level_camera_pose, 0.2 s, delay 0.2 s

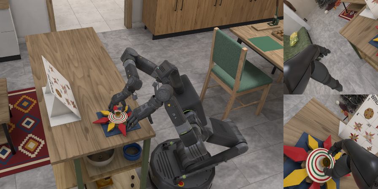R -87 1238 1340, 0 100 0, -98 0 -21, 42, tips 15 18 125, 24 75 126, 6 75 125, -10 40 66, -21 39 59. L 43 1020 1020, 0 100 0, 98 0 21, 96, tips 15 12 123, 21 -106 124, 4 -106 125, -13 -107 122, -28 -104 102. Base. Camera 2103, 3 63 77, 100 -5 0
R478809585500600500402500479042t500500500i500500500m500500500r500500500l500500500 L511755505500600500598500521096t500500500i500500500m500500500r500500500l500500500 B500500500

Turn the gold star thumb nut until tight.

R478814585500600500402500479041
